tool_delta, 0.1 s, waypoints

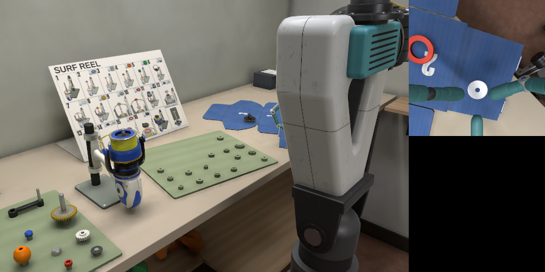R 299 463 1083, 0 100 0, -48 0 -88, 34, tips 0 -24 167, 20 11 167, -20 12 167. Camera 486, 0 39 92, 100 -1 0

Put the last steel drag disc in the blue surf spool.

R499502517500501498501t500500500i500500500m501500500
